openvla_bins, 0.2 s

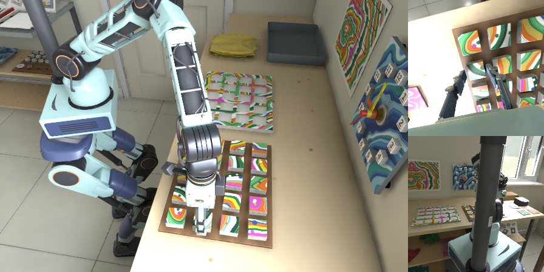R -3 211 737, 1 71 70, 10 -70 71, 58. Camera 712, -1 -71 -70

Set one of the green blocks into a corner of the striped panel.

128 131 131 128 128 128 76
